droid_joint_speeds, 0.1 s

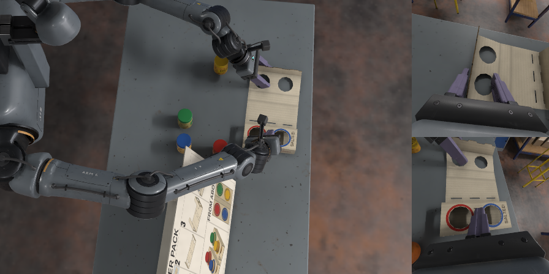R joints 92 18 -125 57 -15 25 -118, 728 -64 53, 34 58 -74, 93 -12 34, 0. L joints 55 24 -52 68 -45 -41 -98, 732 147 21, 63 -15 -77, -18 -98 5, 52. Torso joints 356. Base. Camera 460 -774 1965, 4 35 -94, 100 -4 2

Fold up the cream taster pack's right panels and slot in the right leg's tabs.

[0.00, 0.00, 0.00, 0.00, 0.00, 0.00, 0.00, 1.00, 0.01, -0.04, 0.00, 0.03, -0.03, -0.06, 0.05, 0.44, 0.000, 0.000, 0.000, 0.00]
